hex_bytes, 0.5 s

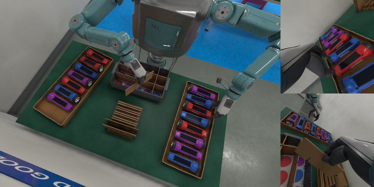R 29 663 345, 9 99 -12, 61 -15 -77, 0, tips 15 40 123, 21 53 125, 4 53 124. L 448 757 205, -1 100 0, 36 0 93, 27, tips 15 -18 124, 15 -76 125, 6 -44 74. Base. Camera 1642, 4 93 38, 100 -5 0

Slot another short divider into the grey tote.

A876D97DE7F78AF39FFFF800800800800800800800800800800800800800800800B6B800800800800800800800800800800800800
